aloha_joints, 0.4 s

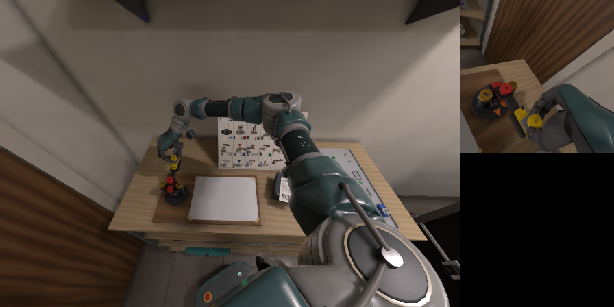R joints 84 32 -98 74 119 -54 -57, 597 -29 176, 0 -1 -100, 6 100 -1, 18, tips 16 31 124, 23 64 125, 5 65 125, -10 40 61, -21 40 55. Torso joints 773. Base. Head -29 50. Camera 122 -41 690, 56 -31 -77, -49 -87 0
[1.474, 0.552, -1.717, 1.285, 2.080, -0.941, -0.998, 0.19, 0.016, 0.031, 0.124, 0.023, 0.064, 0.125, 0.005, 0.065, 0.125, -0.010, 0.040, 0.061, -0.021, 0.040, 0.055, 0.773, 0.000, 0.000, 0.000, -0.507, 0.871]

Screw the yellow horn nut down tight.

[1.580, 0.612, -1.882, 1.470, 1.902, -0.666, -0.477, 0.03, 0.017, 0.051, 0.117, 0.022, 0.055, 0.122, 0.005, 0.054, 0.120, -0.010, 0.041, 0.057, -0.021, 0.040, 0.052, 0.771, 0.000, 0.000, 0.000, -0.506, 0.872]
